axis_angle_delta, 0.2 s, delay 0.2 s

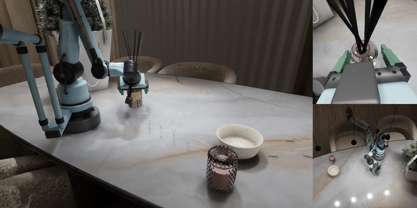R 225 111 835, 6 76 -64, 100 -9 0, 94. Camera 189 -744 1141, 14 90 -40, 98 -17 -4

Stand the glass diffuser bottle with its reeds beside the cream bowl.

position: 0.0 0.0 0.0; gripper: 5.0
